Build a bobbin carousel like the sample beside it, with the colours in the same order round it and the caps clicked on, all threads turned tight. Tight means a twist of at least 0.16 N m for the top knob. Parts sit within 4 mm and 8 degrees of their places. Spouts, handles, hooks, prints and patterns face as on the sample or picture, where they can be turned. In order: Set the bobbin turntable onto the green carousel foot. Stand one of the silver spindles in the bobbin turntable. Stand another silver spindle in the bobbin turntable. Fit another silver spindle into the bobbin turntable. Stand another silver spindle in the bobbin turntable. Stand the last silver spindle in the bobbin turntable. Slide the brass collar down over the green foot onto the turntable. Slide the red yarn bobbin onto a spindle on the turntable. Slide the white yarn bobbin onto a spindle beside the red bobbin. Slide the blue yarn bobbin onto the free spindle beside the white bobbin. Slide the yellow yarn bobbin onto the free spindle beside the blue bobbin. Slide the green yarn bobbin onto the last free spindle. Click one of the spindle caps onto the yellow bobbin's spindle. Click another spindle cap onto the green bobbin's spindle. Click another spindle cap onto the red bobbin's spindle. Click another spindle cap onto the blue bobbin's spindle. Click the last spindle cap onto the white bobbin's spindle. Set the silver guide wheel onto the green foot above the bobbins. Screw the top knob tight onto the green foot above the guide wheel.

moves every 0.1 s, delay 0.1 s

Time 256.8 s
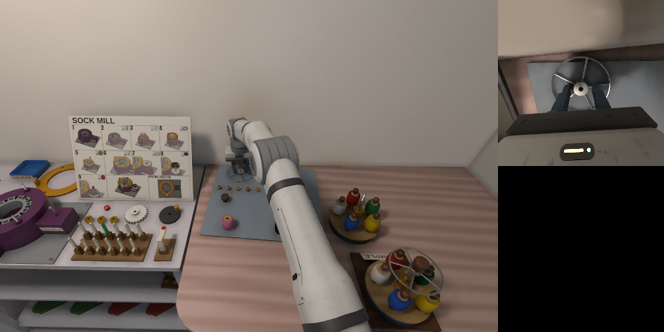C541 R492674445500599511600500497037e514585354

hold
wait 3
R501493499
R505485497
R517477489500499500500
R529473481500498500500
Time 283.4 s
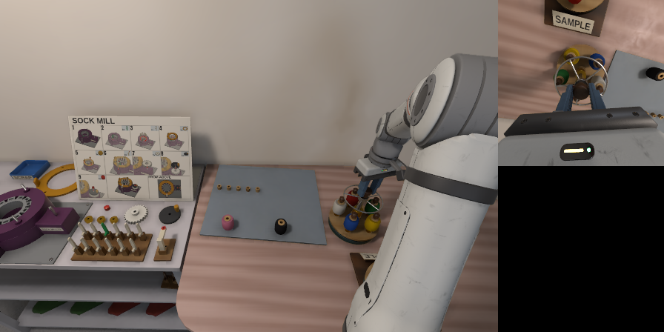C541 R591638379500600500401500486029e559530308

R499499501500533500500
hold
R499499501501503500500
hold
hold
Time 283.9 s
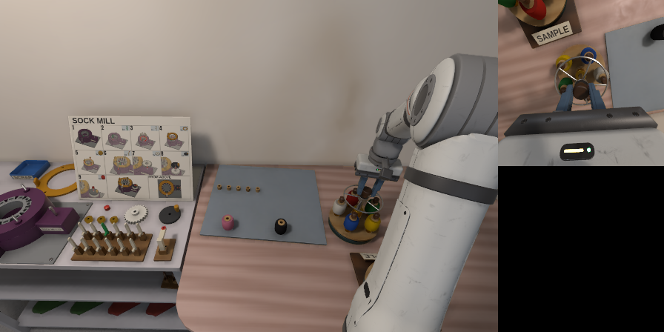C541 R591638379500600500403500526029e559530308

R499499501500499500510
hold
hold
hold
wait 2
R500500500500478500500
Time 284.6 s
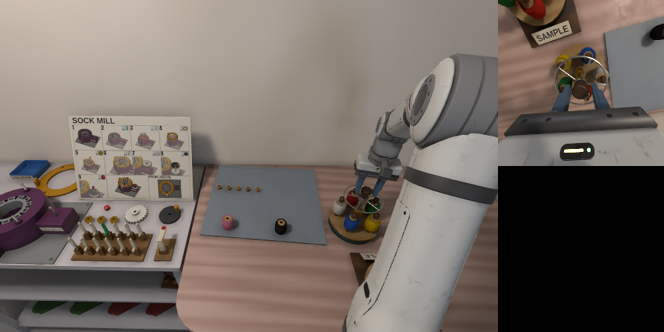C541 R591638379500600500403500525039e559530308

R500500500500456500500
R500500499500445500500
R500500499500445500500
R500500500500445500500
R500500500500445501500
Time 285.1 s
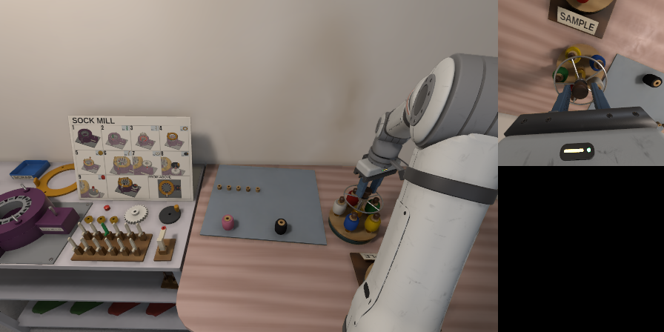C541 R591638379500600500410500457039e559530308

R500500500500445501500
R500500500500445500500
R500500500500445500500
R500500500500444500500
R501500500500444500500
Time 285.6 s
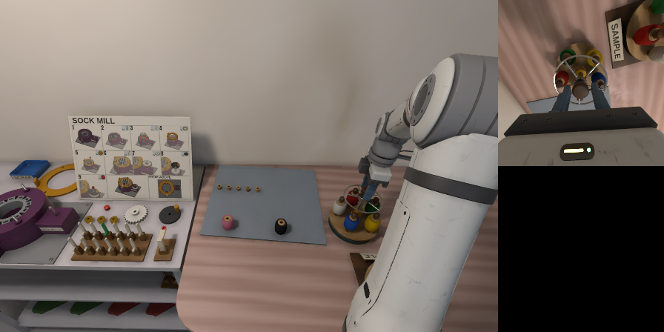C541 R591638379500600500486500401039e559530308

R500499500500445500500
R500499500499445500500
R500500500499445500500
R500500500500445500500
R500500500500445501500
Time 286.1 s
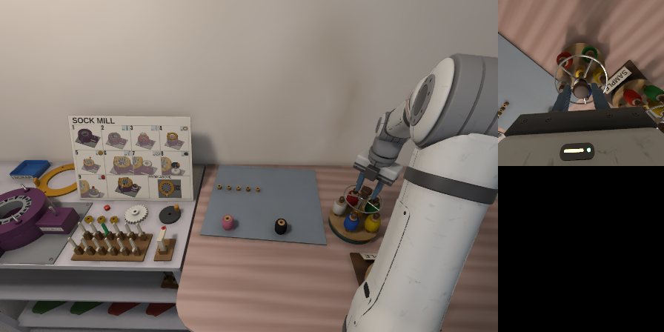C541 R591638379500600500575500434039e559530308

R500499499500445500500
R500500500500445500500
R500500500500445500500
R500500500500445500500
R500500500500444500500
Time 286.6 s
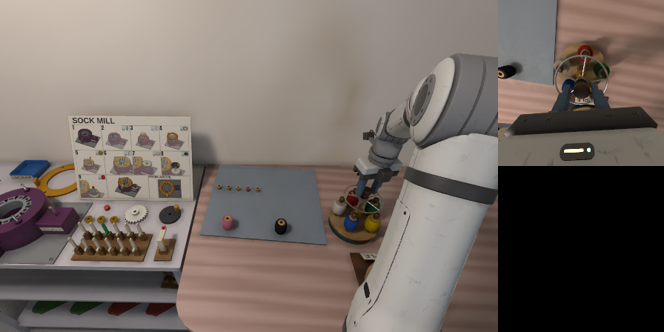C541 R591638379500600500596500527039e559530308

R500499499500444500500
R500500500500445500500
R500500500500445500500
R500500500499445500500
R500500500500445500500
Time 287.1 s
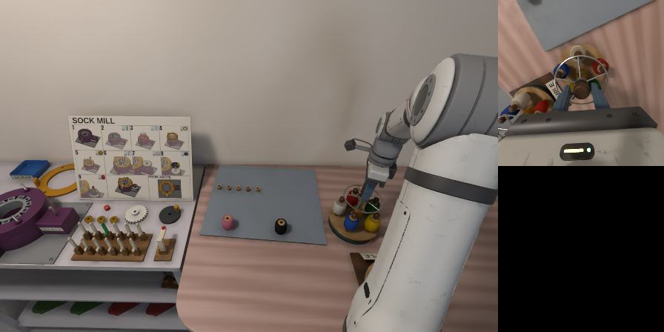C541 R591638379500600500530500595039e559530308

R500500500500445500500
R500499499500445500500
R500499500500445500500
R500500500500448500500
R500500500500467500500
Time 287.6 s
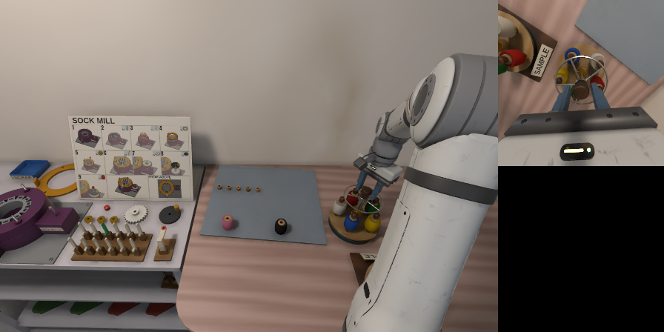C541 R591638379500600500437500578039e559530308

R500500500500487500500
hold
hold
R500500500500500500487
hold
hold
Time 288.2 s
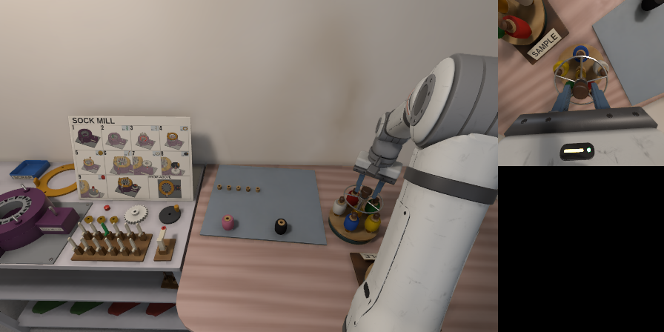C541 R591638379500600500417500555039e559530308

hold
hold
hold
R499500500500522500500
R499500500500544500500
R499500500500555500500
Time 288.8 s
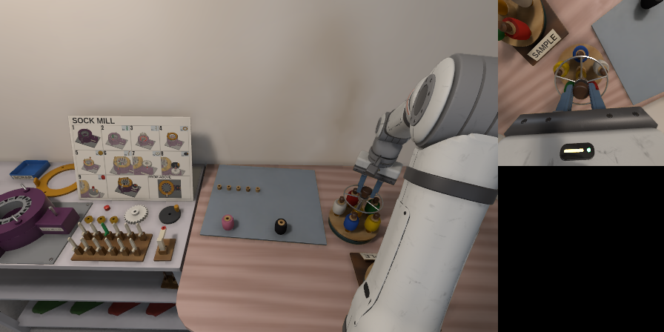C541 R591638379500600500423500564029e559530308

R499500500500556500500
R500500500500556500500
R500500500500556500500
R500500499500555500500
R500500499500555500500
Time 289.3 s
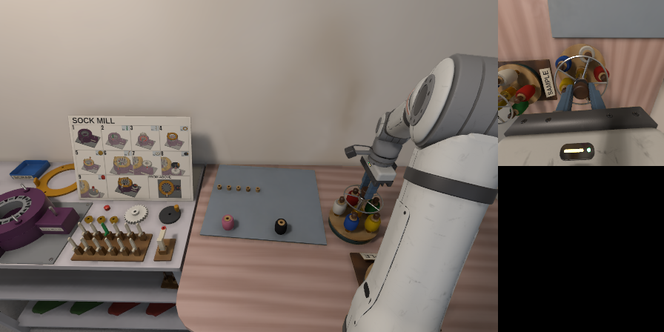C541 R591638379500600500511500599029e559530308

R500500499500555500500
R500500499500555500500
R499500499500555499500
R499500499500556499500
R499500499500556500500
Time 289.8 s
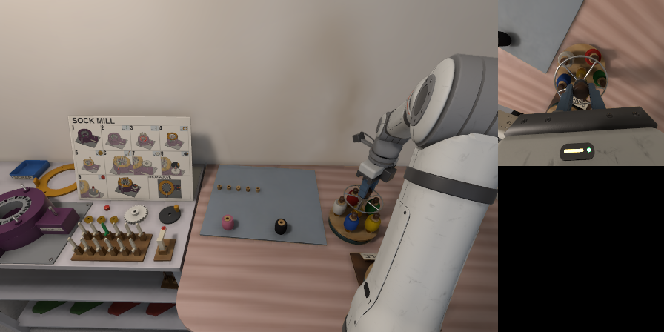C541 R591638379500600500589500546029e559530308

R499500499500555500500
R499500499500555500500
R499500499500555500500
R499500499500555500500
R499500499500555500500
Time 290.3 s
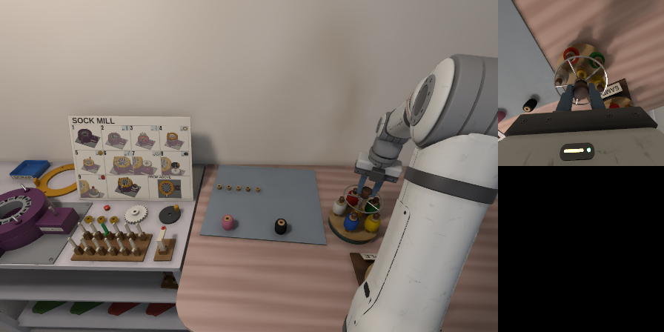C541 R591638379500600500587500451029e559530308

R498500499500556500500
R498500499500556500500
R498500499500555500500
R498500499500555500500
R498500499500555500500
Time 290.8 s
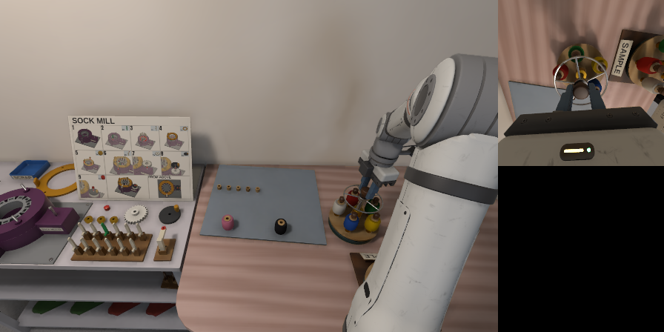C541 R591638379500600500506500400029e559530308

R498500499500555500500
R498500500500555500500
R498500500500555500500
R498500500500555500500
R498500500500555500500
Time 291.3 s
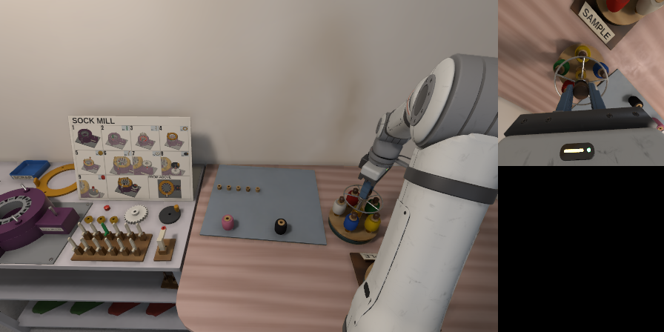C541 R591638379500600500420500440029e559530308

R499500500500556500500
R499500500500552500500
R499500500500533500500
R499500500500513500500
hold
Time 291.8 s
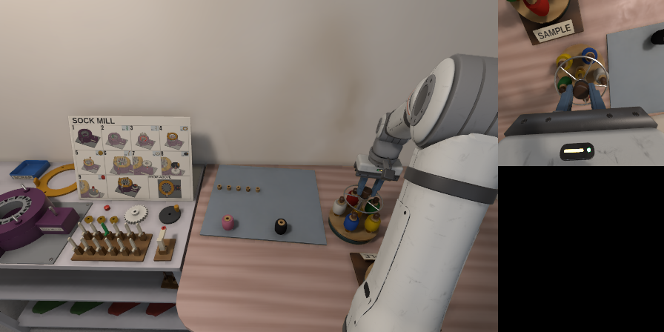C541 R591638379500600500403500522029e559530308

hold
R499500500500500500509
hold
hold
hold
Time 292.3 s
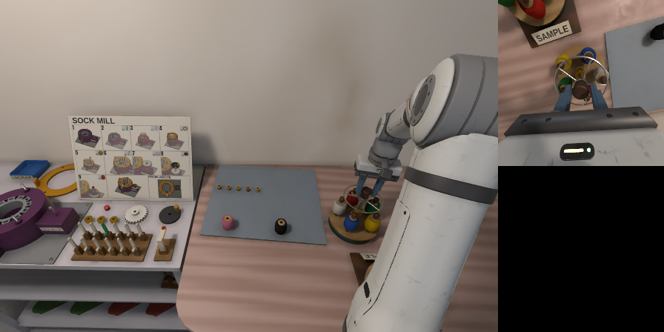C541 R591638379500600500403500525038e559530308

hold
hold
R500499500500478500500
R500499500500455500500
R500500500500445500500
R500500500500445500500
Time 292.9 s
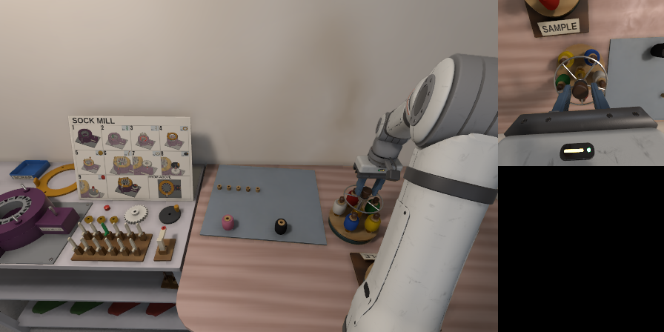C541 R591638379500600500400500495038e559530308

R500500500500445500500
R500500500500445500500
R500500500500445500500
R500500500500445501500
R500500499500445501500
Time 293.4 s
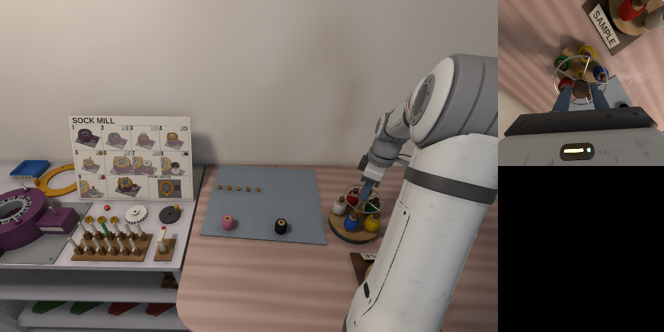C541 R591638379500600500449500414038e559530308

R500500499500445500500
R500499500500445500500
R500499500499445500500
R500500500499445500500
R500500500500444500500
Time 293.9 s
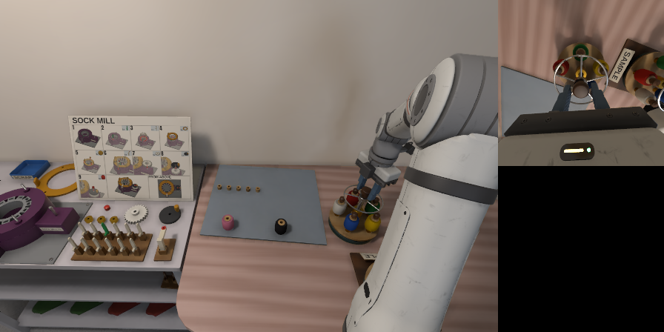C541 R591638379500600500544500410038e559530308

R500500500500444500500
R500500500500445500500
R500500500500445500500
R500500500500445501500
R500499500500445500500
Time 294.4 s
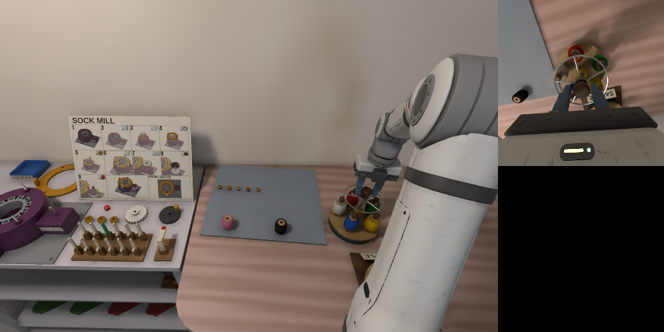C541 R591638379500600500599500488038e559530308

R500500500500445500500
R500500500500445500500
R500500499500445500500
R500500500500445500500
R500499500500445500500
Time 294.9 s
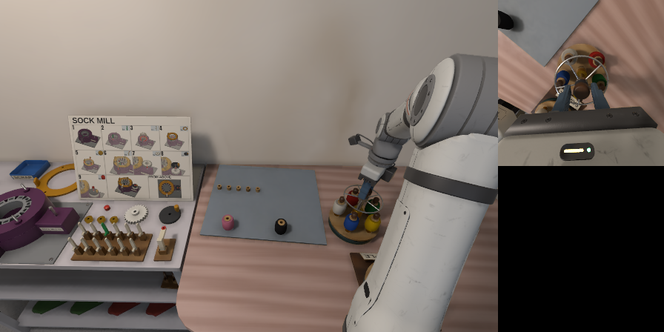C541 R591638379500600500565500576038e559530308

R500500500500445500500
R500500500500445500500
R500500500500445500500
R500500500500444500500
R500500500500444500500
